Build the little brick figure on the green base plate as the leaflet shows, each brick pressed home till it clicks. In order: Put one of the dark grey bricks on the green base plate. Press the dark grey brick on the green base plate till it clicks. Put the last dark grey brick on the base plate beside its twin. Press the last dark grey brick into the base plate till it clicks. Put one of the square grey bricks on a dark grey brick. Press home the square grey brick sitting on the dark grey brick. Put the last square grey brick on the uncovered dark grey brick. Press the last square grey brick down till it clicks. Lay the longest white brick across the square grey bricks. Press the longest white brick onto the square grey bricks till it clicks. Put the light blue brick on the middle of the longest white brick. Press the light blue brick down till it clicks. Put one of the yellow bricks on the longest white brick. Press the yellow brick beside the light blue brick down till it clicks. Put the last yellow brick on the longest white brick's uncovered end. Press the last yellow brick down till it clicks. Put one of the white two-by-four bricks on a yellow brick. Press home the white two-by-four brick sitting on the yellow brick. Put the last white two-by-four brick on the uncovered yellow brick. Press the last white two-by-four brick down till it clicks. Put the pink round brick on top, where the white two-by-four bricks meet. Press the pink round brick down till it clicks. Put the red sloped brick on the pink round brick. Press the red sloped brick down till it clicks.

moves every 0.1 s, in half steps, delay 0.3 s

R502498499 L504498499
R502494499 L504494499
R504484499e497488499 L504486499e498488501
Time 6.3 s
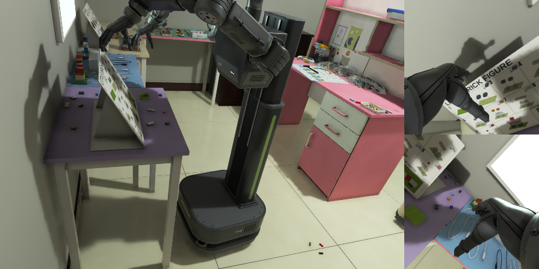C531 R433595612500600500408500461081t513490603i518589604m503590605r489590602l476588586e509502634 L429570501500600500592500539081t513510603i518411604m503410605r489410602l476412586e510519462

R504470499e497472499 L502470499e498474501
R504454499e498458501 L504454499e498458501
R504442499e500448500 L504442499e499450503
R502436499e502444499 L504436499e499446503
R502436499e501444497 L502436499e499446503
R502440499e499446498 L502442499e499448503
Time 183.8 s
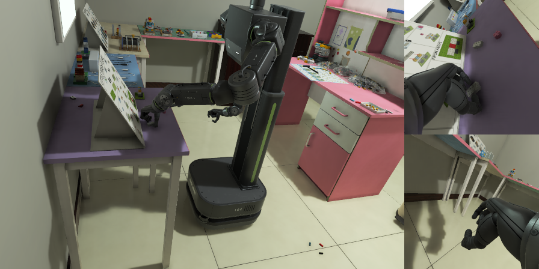C531 R541715659453588498436468569017t513519590i514559592m505537562r492534555l482532550e586612644 L461650506490599491569501428016t514481590i514440592m505463562r492466556l482467550e544580466

Lt501495500i501505500
hold
Li500505500
Lt500498500i500505500
L500500500i501505500
Lt500498500i501505500
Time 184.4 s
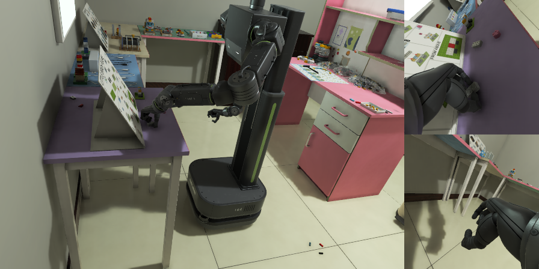C531 R541715659453588498436468569017t513519590i514559592m505537562r492534555l482532550e586612644 L461650507490599491569501428010t515476590i515445591m505463562r492466556l482467550e544580466

Lt500497500i501505500
Lt500500499i500501499
Lt500497498i500503498m500500498r500500498l500500498
Lt500496498m500500497
L501496502t501495498i501504498r500500497
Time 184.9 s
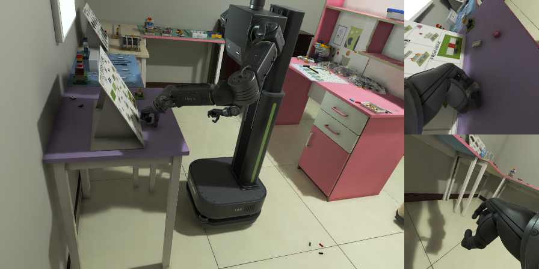C531 R541715659453588498436468569017t513519590i514559592m505537562r492534555l482532550e586612644 L461650507490599491569501428006t515475591i515450592m506463562r491466556l482467550e544580466

L501492502i501505499m500500497l501500498
L497478508498494501500r500500498
L490458519500484500500m500500497r500500498l501500498
L479446543500478500500r500500498l500500498
L466444570501476502500
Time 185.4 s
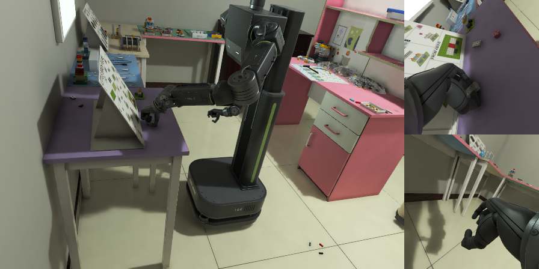C531 R541715659453588498436468569017t513519590i514559592m505537562r492534555l482532550e586612644 L461649507490599491570501428005t515474590i515450592m506463558r492466552l483467547e544579466

L457452593501474502500i501505497m500500498r500500498l500500498
L454462605501470502500
L454472611501466502500
L458482616501462502500m500499498r500499499l500499499
L463486618501458504500
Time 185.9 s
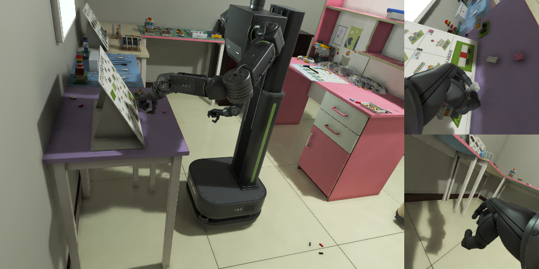C531 R541715659453588498436468569017t513519590i514559592m505537562r492534555l482532550e586612644 L454639521491599490581501442005t515474590i516450592m506463555r492467549l482467544e537581471

L468490619501456504500e435538591
L470488618501456504500
L471488615500456504500r500499499l500499499
L473488610499458503500
L473490606499458503500e447510616
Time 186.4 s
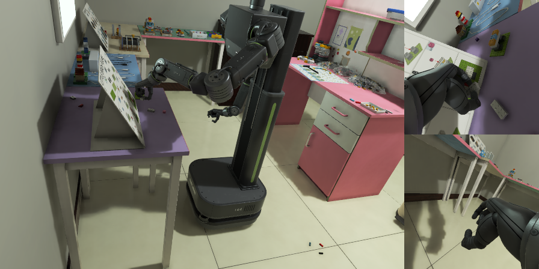C531 R541715659453588498436468569017t513519590i514559592m505537562r492534555l482532550e586612645 L446636545494599488595502468006t515474590i516450592m506462553r492466548l482466544e522589488

L474494597501458502500e445488610
L474498586499456503500t500496499r499499499e446470606
L479506567499456503500e454466594
L487520544499458503500e467472578
L494522524499466503500e481482555
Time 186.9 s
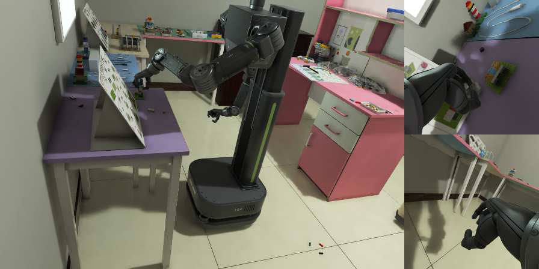C531 R541715659453588498436468569017t513519590i514559592m505537562r492534555l482532550e586612645 L439635567497599486600503500006t515475590i516450592m506462553r492465547l482465543e510590512

L499516509501480502500
L501506502501490502500
hold
hold
L502498499
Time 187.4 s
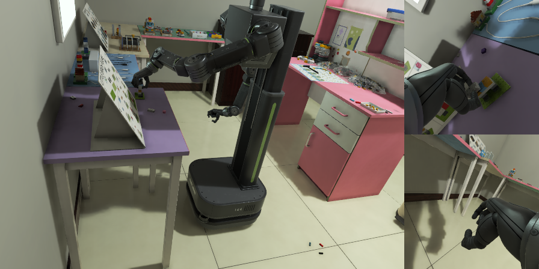C531 R541715659453588498436468569017t513519590i514559592m505537562r492534555l482532550e587612645 L437638573499599485597505522006t515475590i516450591m506462553r491464547l482465543e506586523

hold
L502500499502498499500
L502502499502496499500
L502504499502496499500e496492501
L501504497e494488500
L499504496e493484499
L500504496e495488498
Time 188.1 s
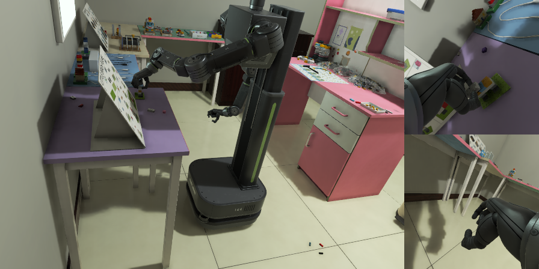C531 R541715659453588498436468569017t513519590i514559592m505537562r492534555l482532550e587612645 L437639573499599486597504524006t515475590i516450591m506462553r491464547l482465543e505586524

L500502496e497492497
hold
hold
L502502499
L500502500
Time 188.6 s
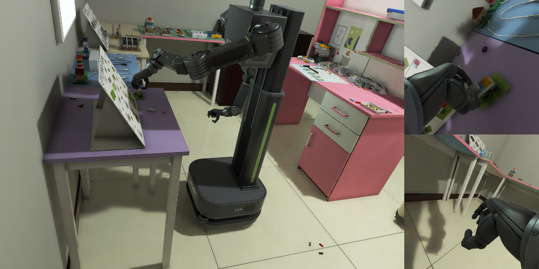C531 R541715659453588498436468569017t513519590i514559592m505537562r492534555l482532550e586612645 L437639573499599486597504524006t515475590i516450591m506462553r491464547l482465543e504583523

hold
L499502498
L501502497
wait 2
L501500497t500497499i500503499
L501498497t500499500i500501500
Lt500501500i500499500
Lt500502500i500499500
L502498499t500502500i500498500
L504494499t500503500i500498500
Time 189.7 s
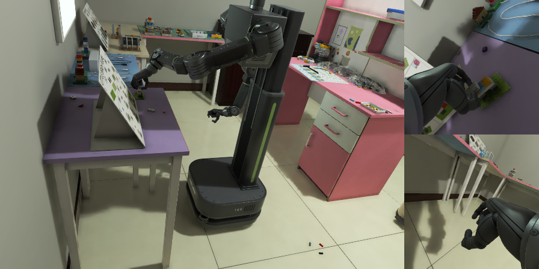C531 R541715659453588498436468569017t513519590i514559592m505537562r492534555l482532550e586612645 L437639572499599486597504524007t515475590i516449592m506462553r491464547l482465543e504583523

L504480499506500500500t499506501i499493500m500500501r500501501l500500501e494484485
L508470499513500499500t499504500i499493500m500501505r501502503e491472471
L524472501519500499500t499502500m500502506r500501505l501502504e493470455
L538484504523500499500m500501506l501503504e499478449
L536502503519500499500t500499500m500500505r500500502l501501504e502492462
L522514502r500500502l500500503
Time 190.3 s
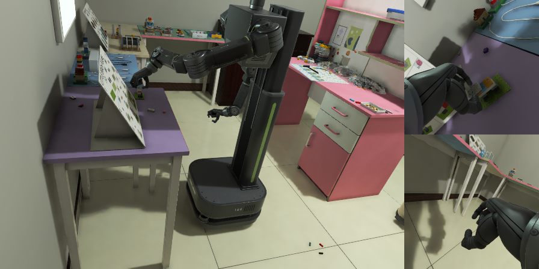C531 R541715659453588498436468569017t513519590i514559592m505537562r492534555l482532550e586612644 L437636572499600490597503525016t514481591i515442592m506463556r492466549l481465544e503580519

L509524501
L504526499r500500502
L504530499i499499501r500500502l500500501
L504534499
L506536498
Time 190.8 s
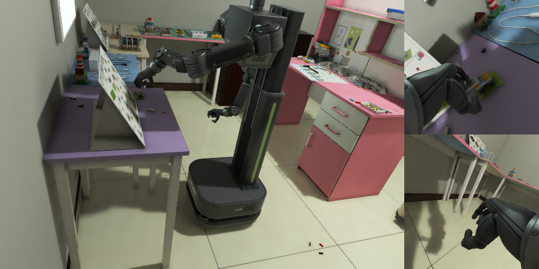C531 R541715659453588498436468569017t513519590i514559592m505537562r492534555l482532550e587612645 L442637573499600500597501525016t514481591i515441590m506463562r491466553l482467549e504580515

L506534500i499500505r500500501
L508530499i499500507
L509522501
L509510501i499501508
L507500501i499501508
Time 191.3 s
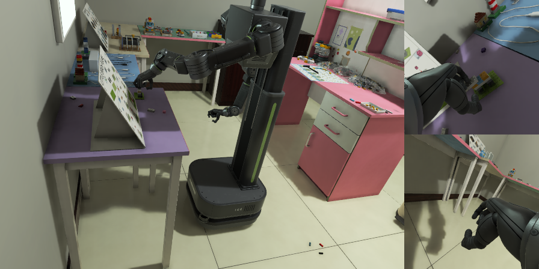C531 R542715659453588498436468569017t513519590i514559592m505537562r492534555l482532550e586612644 L442639573497600500597503525016t514480591i515440587m506463562r492466555l482467550e504581515

L506488500i499502508e489478500
L504482500e487468499
L504484500e488468498
Li500501501
Li500500498
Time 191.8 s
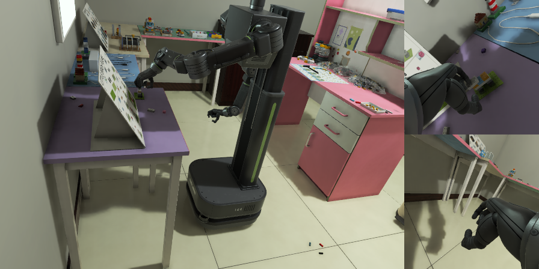C531 R541715659453588498436468569017t513519590i514559592m505537562r492534555l482532550e587612645 L443636574499600500597501525016t514480591i513440594m506463562r492466555l482467550e503578514

Li501500496
Li501500496
hold
hold
hold
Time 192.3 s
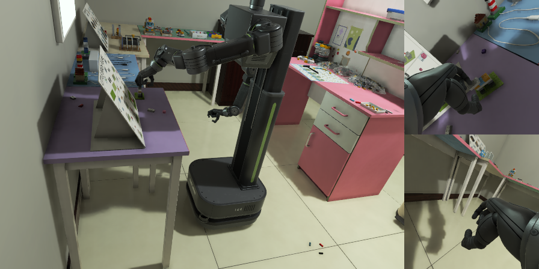C531 R541715659453588498436468569017t513519590i514559592m505537562r492534555l482532550e586612645 L443635574500600500597500525015t514480591i514441593m506463562r492466555l482467550e502575514

L503500497
hold
hold
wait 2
L497500508
L493502514
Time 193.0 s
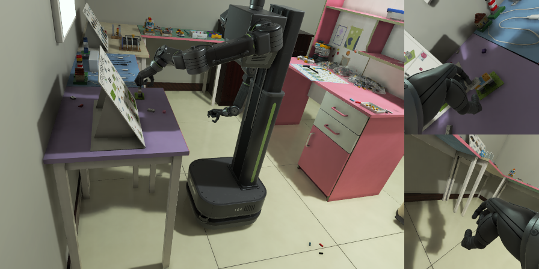C531 R541715659453588498436468569017t513519590i514559592m505537562r492534555l482532550e586612645 L443635574500600500597500525015t514480591i514441592m506463562r492466555l482467550e503576514

L493508514
L497516508
L500524500
L501526497
L503530497i499499501
L505534496i499498502
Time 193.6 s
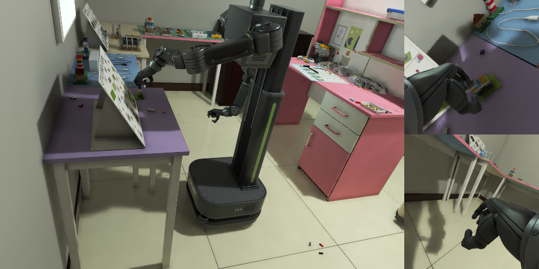C531 R541715659453588498436468569017t513519590i514559592m505537562r492534555l482532550e586612645 L442637576500600500597500525015t514480591i514442591m506463562r492466555l482467550e502577517

L506536498i499497504
L507534497i499497506
L508528499i498496508
L508520499
L508510499i498497510
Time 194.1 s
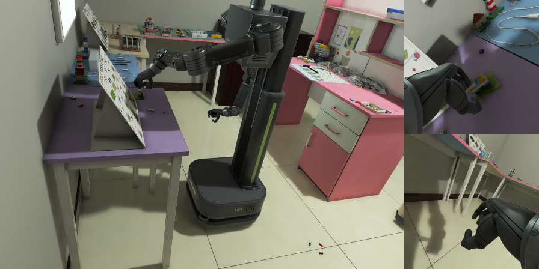C531 R542715659453588498436468569017t513519590i514559592m505537562r492534555l482532550e586612644 L441639575497600500597502525015t514480591i515442586m506463562r492466555l482467550e503578517

L508498499i498497510
L506488500i498496509e495486498
L506482500e490474497
L504486499i499497504
hold
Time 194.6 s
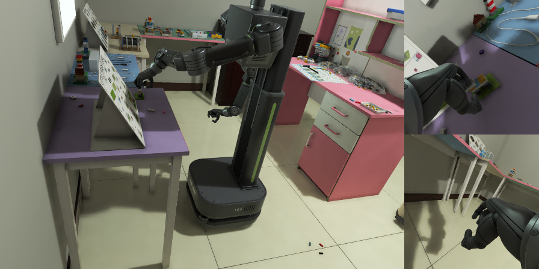C531 R541715659453588498436468569017t513519590i514559592m505537562r492534555l482532550e586612645 L442637576498600500597502524016t514480591i514440592m506463562r492466555l482467550e503577516

Li501502497
Li501503495
hold
Li500501498
R497498503
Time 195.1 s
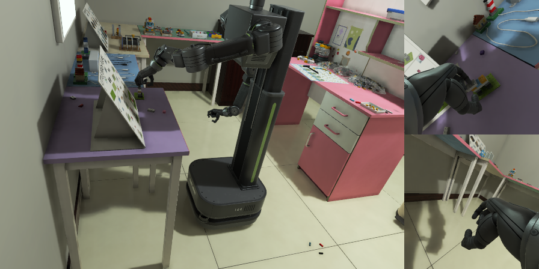C531 R541715659453588498436468569017t513519590i514559592m505537562r492534555l482532550e586612645 L442635576500600500597500525017t514480591i513438596m506463562r492466555l482467550e502575516

R481496516502496499500
R452490541506488498500
R412478570511478496500e487490565
R368458590515464494500e480482596
R330434592517450493500e469472622
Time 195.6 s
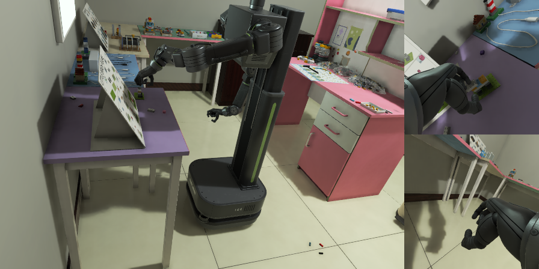C531 R538714662454589497434467568017t513519590i514559592m505537562r492534555l482532550e586612646 L443635576500600500597500525016t514480591i514440592m506463562r492466555l482467550e502574516

R300406572520434490500e456458638
R287376532523420488500e441444649
R295352479524402486500e425426651
R325336419526386483500e408414647
R375332371529374480500e396402637 L503498497
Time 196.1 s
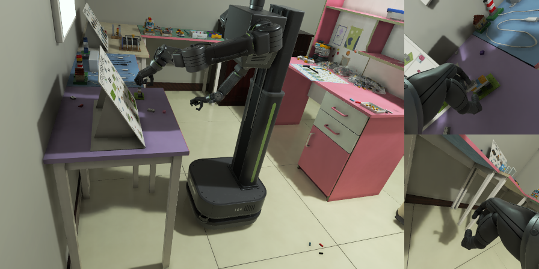C531 R502700678461592493412466533017t513519590i514559592m505537562r492534555l482532550e579605671 L442635576500600500597500525016t514480591i514440592m506463562r492466555l482467550e502574516

R433338339530368479500e384396620
R494354325530366479500e379392600
R546372335529370480500e377394580
R577394364525382481500e386404559
R587416396519400484500e402420540
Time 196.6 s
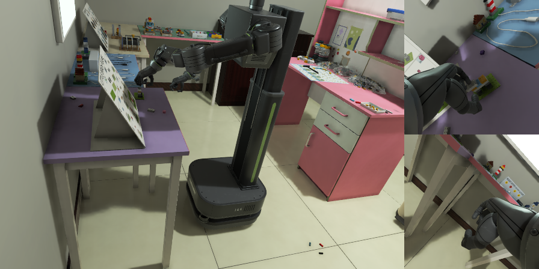C531 R478667653485598490418482446017t513519590i514559592m505537562r492534555l482532550e559587697 L442635576500600500597500525016t514480591i514440592m506463562r492466555l482467550e502574516

R578438430514424486500e425442524
R555462459507452491500e451462513
R531482481502476495500
hold
hold
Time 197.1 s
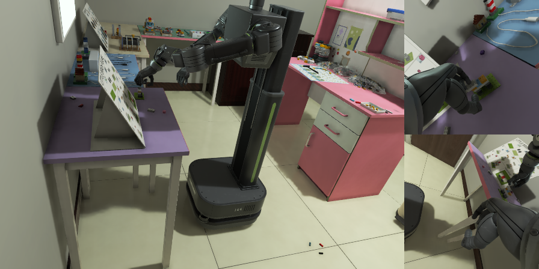C531 R493650633499600500471500404017t513519590i514559592m505537562r492534555l482532550e542572705 L442635576500600500597500525016t514480591i514440592m506463562r492466555l482467550e502574516

R501498497
hold
Ri500501500
R495492483500502500500 L502476499497506499500e492474497
R484484459500504500500 L502442499497516499500e483436490
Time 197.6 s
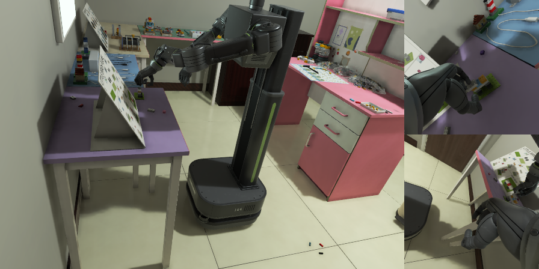C531 R495649632500600500474500403017t513519590i514559592m505537562r492534555l482532550e540571706 L443635576500600500597500525016t514480591i514440592m506463562r492466555l482467550e502574516

R472480429500508500500 L514420492495526498500e484410470
R459482404500510500500 L537418481495532498500e492408449
R453484388501510502500 L566448465492534497500
R449484378501510502500 L590486451492534497500e520460421
R446484375499508503500 L603520446492534497500e525468423
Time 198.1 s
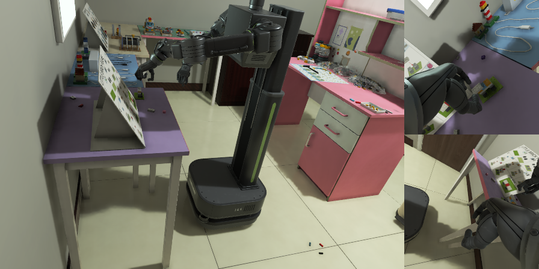C531 R491647622501600500471500404017t513519590i514560592m505537562r492534555l482532550e537581702 L444624575500600498599500512016t514480591i514440592m506463562r492466555l482467550e499562511

R446486375499506503500 L611540443492534497500e529482428
R448488376498504501500 L611550443490532497500e531496433
R449488378 L609556443490530497500e535512436
R449488378 L609560443491528499500e537522442
R449488378499498503500e417532391 L608562446493526499500e546538438
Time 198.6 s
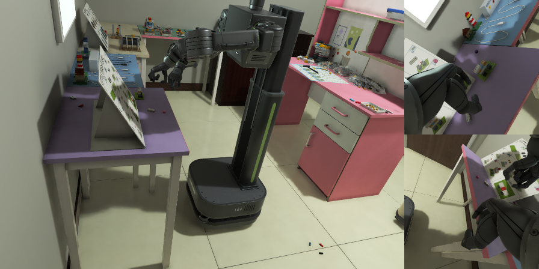C531 R479644597500600500465500406017t513519590i514560592m505537562r492534555l482532550e527607680 L465627564500600491599499488016t514480591i514440592m506463562r492466555l482467550e505556495

R449488378499494503500e416516394 L608562446493524499500
R448490381499492503500e417504395 L606562447493522499500
R448490381498490501500e416488398 L604562447491520499500
R448492381498490501500e422480398 L602564448492516501500e555548454
R449494383498488501500 L603566450492514501500e577568450
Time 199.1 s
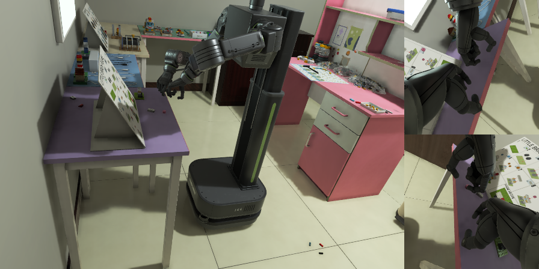C531 R468642570500600500467500405017t513519590i514560592m505537562r492534555l482532550e510614655 L487640552498599486595498469016t514480591i514440592m506463562r492466555l482467550e514563483

R449496383499488503500 L603568450492512501500e601582444
R457502399499488503500e453472405 L602570453492508501500e621586447
R469510424498490501500e460470432 L602570453492506501500e630580454
R480514456e472476464 L600574453492502501500e637572464
L599576456492500501500e634560474
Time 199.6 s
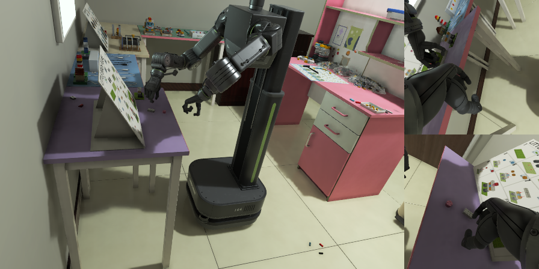C531 R457642545500600501476501403017t513519590i514560592m505537562r492534555l482532550e496609632 L508654541495598480591496459016t514480591i514440592m506463562r492466555l482467550e532577472

R495504498 L598578459492496501500e622550488
R501502502498500501500 L596580461491494504500e609542497
L595582464493492503500e585538507
L594584465492490501500
L589588471492488501500e558540522
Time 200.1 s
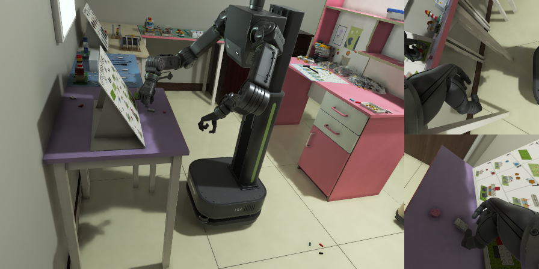C531 R455643539500600500479500402017t513519590i514560592m505537562r492534555l482532550e493606627 L527669533494597475591495460016t514480591i514440592m506463562r492466555l482467550e554589467

L586590474492484501500e556544531
L584596479492482501500
L581598482492480501500
L575602489492480501500e545560559
L571606495492478501500
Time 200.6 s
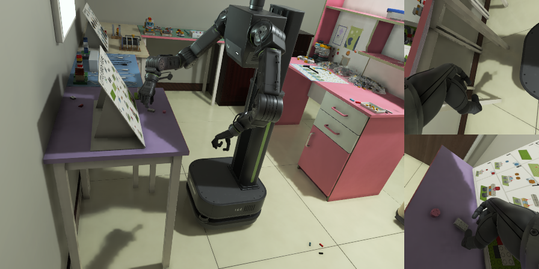C531 R455644539500600500479500402017t513519590i514560592m505537562r492534555l482532550e493606627 L548690525496595468595494470016t514480591i514440592m506463562r492466555l482467550e572600473

L570608498491476499500
R501498502 L569610500491474499500
L565608502491472499500
L563608501491472499500
L556594499493476499500
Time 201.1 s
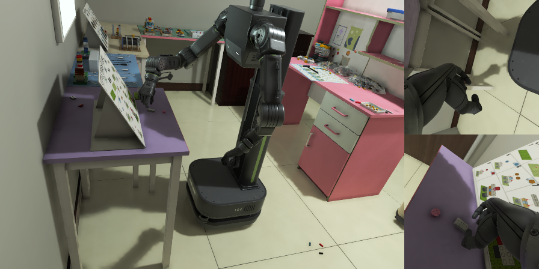C531 R455644539500600500479500402017t513519590i514560592m505537562r492534555l482532550e493607627 L563711523500593463599493484016t514480591i514440592m506463562r492466555l482467550e579610484

L545574499495480498500
L530546499495486498500
L514524498
hold
hold
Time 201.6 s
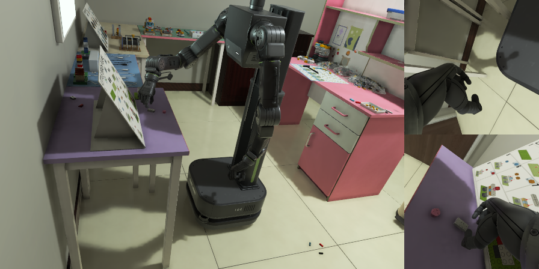C531 R455644539500600500479500402017t513519590i514560592m505537562r492534555l482532550e493606627 L574731523508591460600493503016t514480591i514440592m506463562r492466555l482467550e585622508

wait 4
R503498501
hold
hold
hold
R508510499
R514522498498500501500
R516530498 L501500502
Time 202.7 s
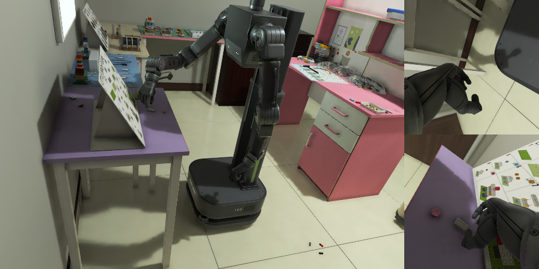C531 R455644539500600500479500402017t513519590i514560592m505537562r492534555l482532550e493607627 L576733523509591459600492505016t514480591i514440592m506463562r492466555l482467550e585623513

R513528499
R506522500
R504516500
R503510501
R501506502
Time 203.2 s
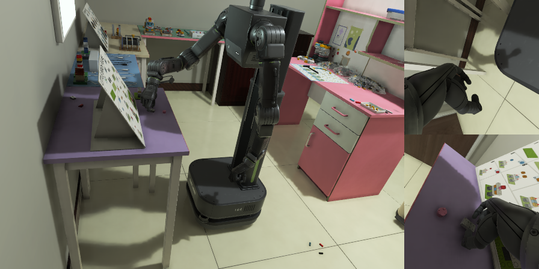C531 R457649539500600499479499402017t513519590i514560592m505537562r492534555l482532550e495608627 L576733523509591459600492505016t514480591i514440592m506463562r492466555l482467550e585623513

hold
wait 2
Rt501505500i500495500
hold
Ri501495500
Ri501495500 L500498500
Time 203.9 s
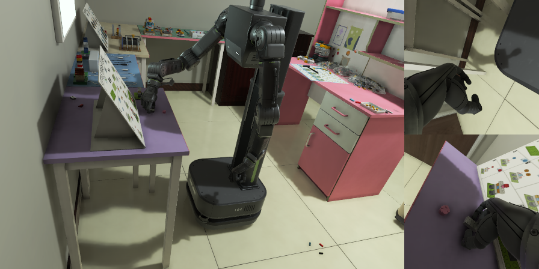C531 R457650539500600499479499402017t513519590i514560591m505537562r492534555l482532550e495609627 L576734523509591459600492505016t514480591i514440592m506463562r492466555l482467550e585623513

Rt500501500i500495500
Rt500502500i500495500
Rt500503500i500495500
Rt500499500i500499500
Rt500502499i500498499m500500499r500500499l500500499
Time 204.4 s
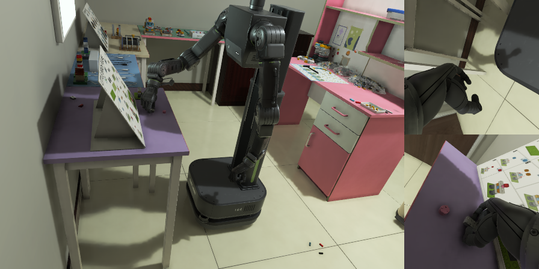C531 R457650539500600499479499402008t514524590i515552591m505537562r492534555l482532550e495609627 L576733523509591459600492505016t514480591i514440592m506463562r492466555l482467550e585623513

Rt501504498i501496498m500500497r500500497l500500498
R503496501i501496498l501500498
R503492501t501505498i501495498m500500497l501500498
R499478507500508500500m500500497r500500498l501501498
R491456516500520500500r500500498
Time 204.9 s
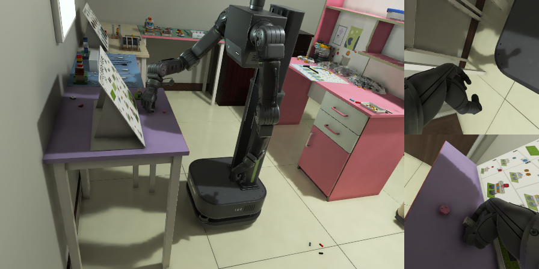C531 R457650539500600499479499402006t515525590i515550591m506537560r492534553l482532549e495609627 L576733523509591459600492505016t514480591i514440592m506463562r492466555l482467550e585623513

R479444539498534501500m500500497r500500498l500500498
R465440564498542501500
R456446584498546501500m500500498r500500498l500500498
R454452594498548501500m500500498r500500498
R456456593498548501500
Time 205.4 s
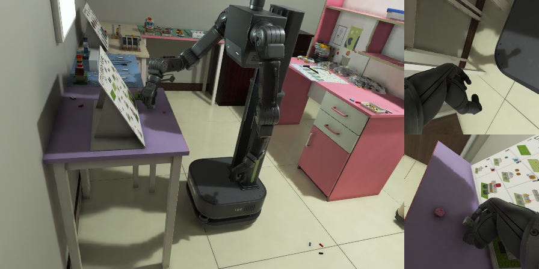C531 R455643542499600498466498406006t515526590i515550592m506537556r492534550l483533546e495609632 L576733523509591459600492505016t514480591i514440592m506463562r492466555l482467550e585623513

R461460585499548503500
R465464574499546503500m500501499r499501499l500501499
R468468565499546503500e497490536
R469476562500546500500e493484535
R466486565500548500500e496488534
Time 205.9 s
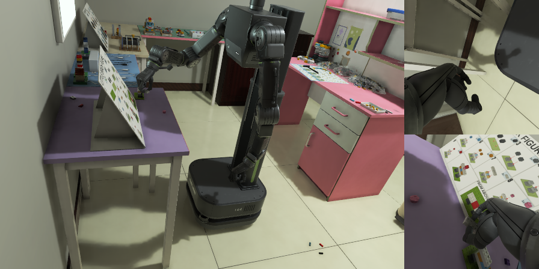C531 R445633561498600497436496423006t515526590i515550592m506537554r492534548l482533544e497609643 L576733523509591459600492505016t514480591i514440592m506463562r492466555l482467550e585623513

R465504568501548502500
R466522570499548503500r500501499l500501499 L501500502
R472536559499546503500
R481544540501546502500
R492540518501538502500
